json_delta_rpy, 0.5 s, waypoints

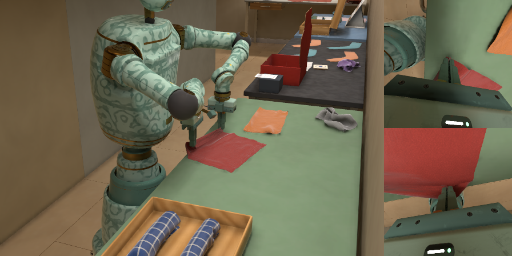R 286 -83 837, 0 1 -100, 0 -100 -1, 2. L 335 139 829, 0 0 -100, 100 -3 0, 2. Base. Camera 805 -1503 1512, -32 87 -38, 94 34 0

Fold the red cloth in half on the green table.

{"right": {"position": {"x": -8.2, "y": -0.4, "z": -7.2}, "rotation": {"roll": 0.0, "pitch": 0.1, "yaw": 0.0}}, "left": {"position": {"x": -5.6, "y": 0.7, "z": -4.0}, "rotation": {"roll": 0.1, "pitch": 0.0, "yaw": 0.0}, "grip": 0.01}, "base": {"forward": 0.0, "left": -0.1, "turn_left": 0.0}}
